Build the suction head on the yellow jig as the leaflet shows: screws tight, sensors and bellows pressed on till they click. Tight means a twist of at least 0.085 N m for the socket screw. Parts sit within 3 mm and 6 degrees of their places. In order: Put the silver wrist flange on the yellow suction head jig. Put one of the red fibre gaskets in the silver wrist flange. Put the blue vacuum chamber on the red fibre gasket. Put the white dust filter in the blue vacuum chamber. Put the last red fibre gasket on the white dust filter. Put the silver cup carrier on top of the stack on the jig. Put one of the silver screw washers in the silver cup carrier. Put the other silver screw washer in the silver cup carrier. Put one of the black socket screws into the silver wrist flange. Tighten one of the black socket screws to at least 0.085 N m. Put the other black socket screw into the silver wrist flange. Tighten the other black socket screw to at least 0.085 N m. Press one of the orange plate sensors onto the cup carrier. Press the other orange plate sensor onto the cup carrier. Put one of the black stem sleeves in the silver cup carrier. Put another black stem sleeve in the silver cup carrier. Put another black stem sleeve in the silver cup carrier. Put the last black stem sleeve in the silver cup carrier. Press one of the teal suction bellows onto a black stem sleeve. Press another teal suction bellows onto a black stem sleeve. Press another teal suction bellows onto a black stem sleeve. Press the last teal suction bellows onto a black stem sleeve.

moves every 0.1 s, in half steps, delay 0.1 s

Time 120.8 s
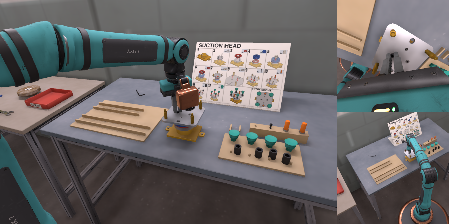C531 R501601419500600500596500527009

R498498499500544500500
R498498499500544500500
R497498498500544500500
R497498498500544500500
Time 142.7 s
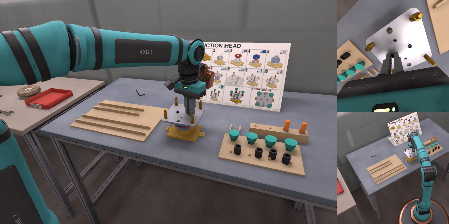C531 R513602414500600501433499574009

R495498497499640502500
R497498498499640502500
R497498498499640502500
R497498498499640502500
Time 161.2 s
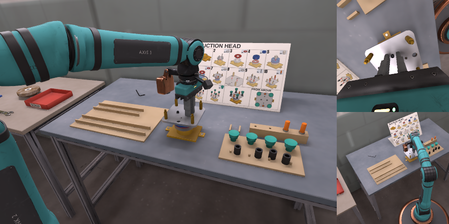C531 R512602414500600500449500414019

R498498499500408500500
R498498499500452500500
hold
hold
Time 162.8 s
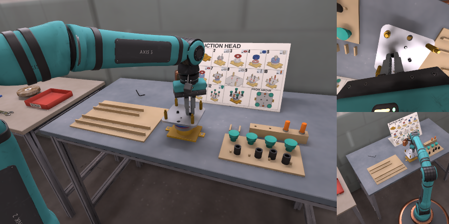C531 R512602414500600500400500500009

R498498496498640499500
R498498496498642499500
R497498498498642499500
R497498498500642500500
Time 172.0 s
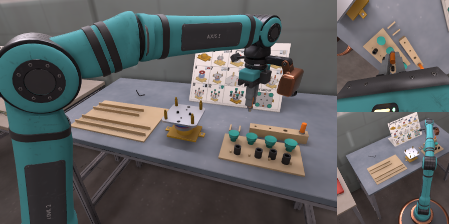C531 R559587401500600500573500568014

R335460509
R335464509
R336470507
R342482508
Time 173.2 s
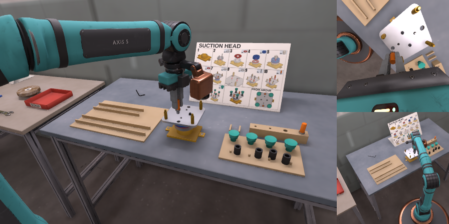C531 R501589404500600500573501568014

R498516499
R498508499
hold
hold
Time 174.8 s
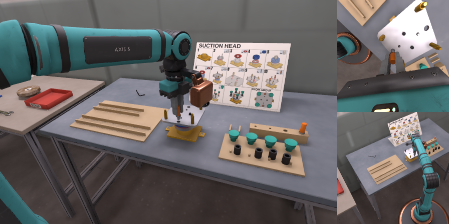C531 R501594404500600500573500568014

R498518499
R498520499
R498518499
R498518499
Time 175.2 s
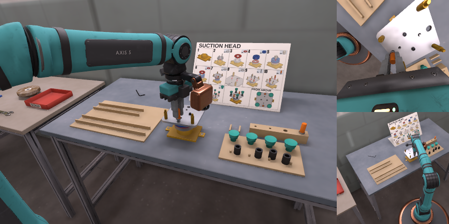C531 R501597404500600500573500568014

R498518499
R498518499
R499516497
R499520497
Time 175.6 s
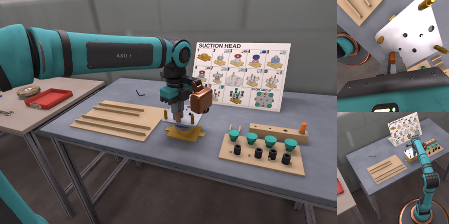C531 R501599404500600500573500568014

R498522499
hold
hold
R501508498
R502500497
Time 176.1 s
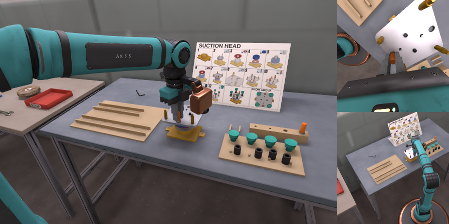C531 R501600404500600501573500568014

R502498497
hold
R499498497
hold
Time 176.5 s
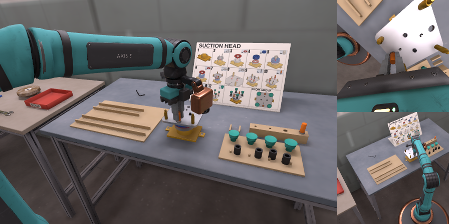C531 R501600404500600500573500568014

hold
R499498497500500500518
hold
hold
hold
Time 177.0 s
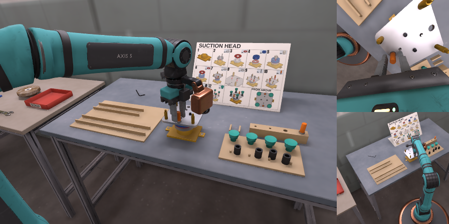C531 R501600404500600500573500568032

R498484499
R498462499
R501442498
R508432498
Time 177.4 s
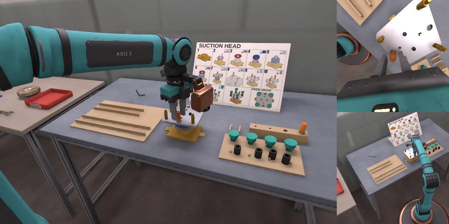C531 R501596404500600500573500568032

R533436497
R570446494500498500500
R611462488
R643476485500496500500
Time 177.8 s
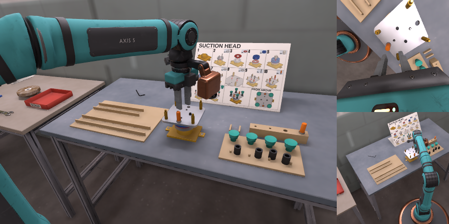C531 R508586403500600500573500569032

R664490481
R674500480500496500500
R676508481499496497500
R676514481499496497500
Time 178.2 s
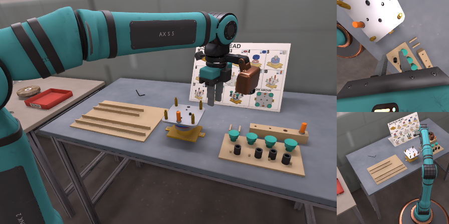C531 R536584400499600500571501570032

R674516480499496497500
R674518480501496498500
R674522480501496498500
R675524483499496497500
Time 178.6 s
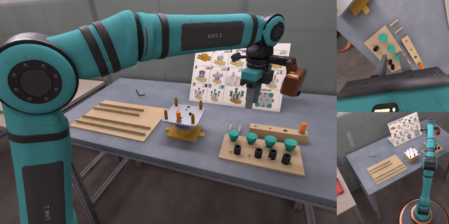C531 R566587397499600500570500572032

R672526484498496499500
R667528485498496499500
R646532484
R615534489501498498500
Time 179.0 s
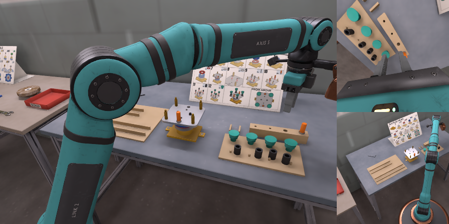C531 R595592394499600500568501573032

R575536492
R537536497
R511532497
R500522500
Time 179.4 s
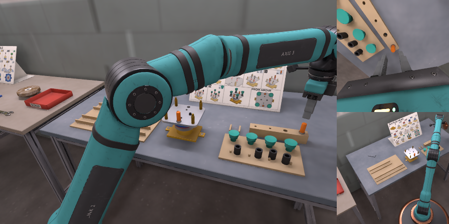C531 R608599393499600500567500574032

hold
R497502501
hold
hold
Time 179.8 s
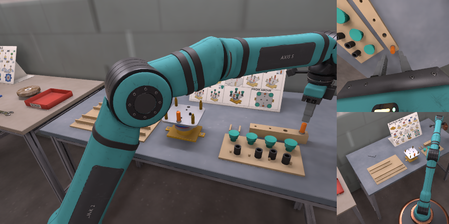C531 R608601393500600500567500574032

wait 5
R496512500
R494530501
R496548502
R496554502
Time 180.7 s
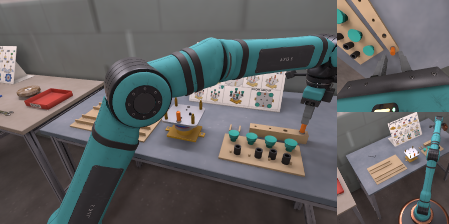C531 R608603393500600500567500574032

R497546501
R496532500
R497516501
hold
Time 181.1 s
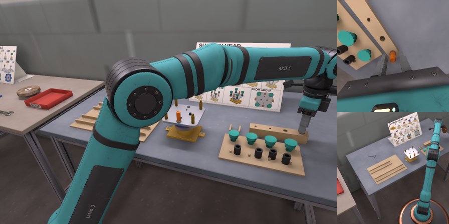C531 R608612393499600500567500574032

hold
hold
hold
R497496498498498499468
hold
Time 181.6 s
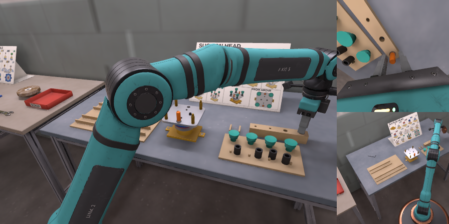C531 R608613394500600500567500574032

hold
hold
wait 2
R497484501
R497462501
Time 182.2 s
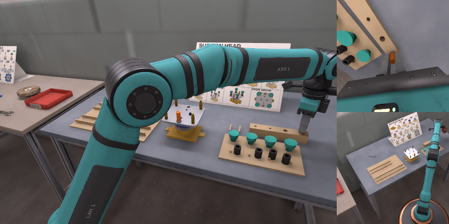C531 R608613393500600500567500574014

R494442501
R488432504
R465428511
R431428524
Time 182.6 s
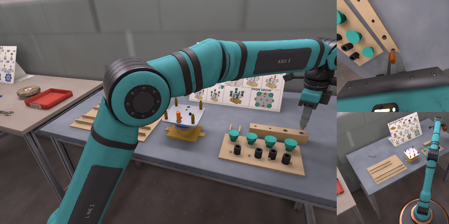C531 R607604394500600500567500574014

R395430537
R367432547
R353440552
R346446555
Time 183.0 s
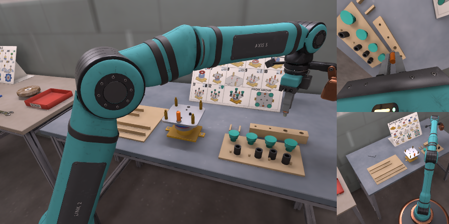C531 R590593400500600499567500574014

R343450556502500501500
R343454556
R341456557
R339460558
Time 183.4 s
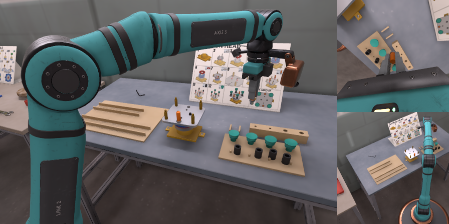C531 R564585410501600500567500574014

R339462558
R338466557
R341474557
R343484556
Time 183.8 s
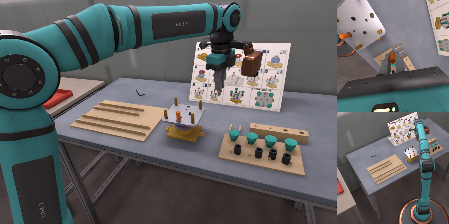C531 R537579420501600500567500574014

R364500550
R394518538
R433538525
R467562512
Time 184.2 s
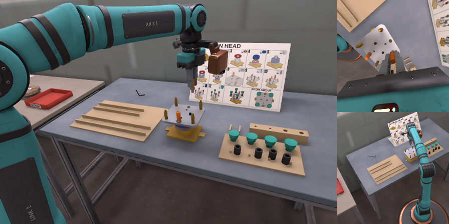C531 R515580428501600500567500574014

R485568505
R496560500
R498540499
R498522499
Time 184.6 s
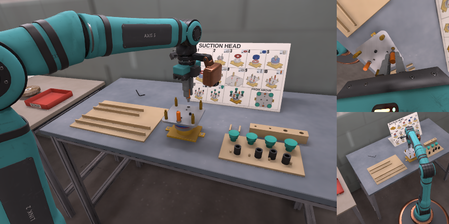C531 R512591429500600500567500574014

R498510499
R498504499
hold
hold
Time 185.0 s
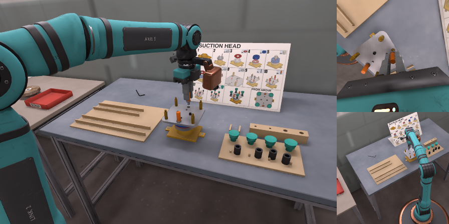C531 R512593429500600500567500574014

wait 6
R499500497
hold
hold
hold
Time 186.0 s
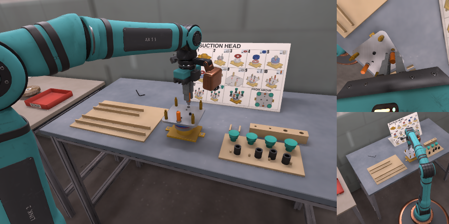C531 R512594429500600500567500574014

R498504499
R497510501
R497516501
R498518499
R498518499
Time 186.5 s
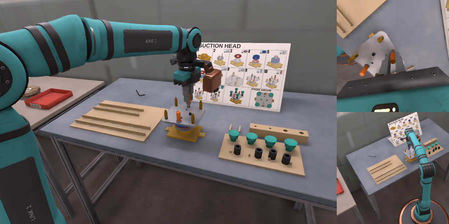C531 R512596430500600500567500574014

R498518499
R498518499
R498518499
R499516497
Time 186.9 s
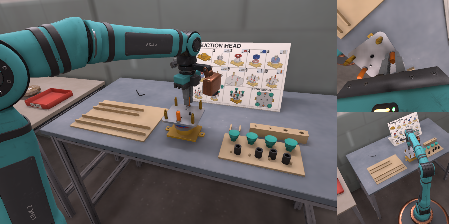C531 R512599430500600500567500574014

R498520499
R498522499
hold
R499520497
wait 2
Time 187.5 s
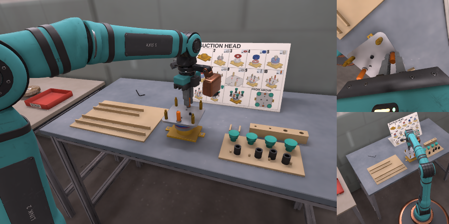C531 R512599430500600500567500574014

R498508499
R497498498
R497496498
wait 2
R498494499
hold
R498492499
hold
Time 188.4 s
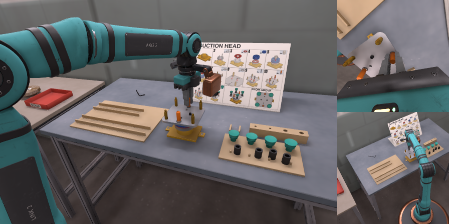C531 R512599430500600500567500574014

hold
R498494499500500500522
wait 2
R498498499
R498486499
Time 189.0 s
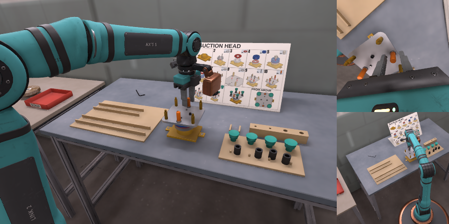C531 R512599430500600500567500575036

R498466499
R500446496
R504434490
R515436476
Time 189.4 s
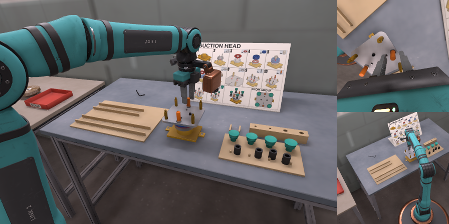C531 R512595430500600500567500574036

R529450457500498500500
R549472432
R568496405500496500500
R581518388500494500500
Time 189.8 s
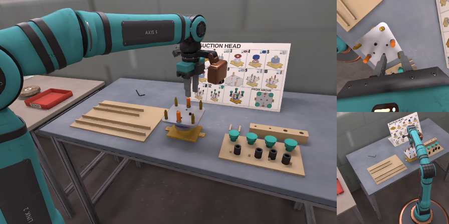C531 R517586423500600500566500575036

R586534379500494500500
R588546376498494499500
R588552376498494499500
R585558381498494499500
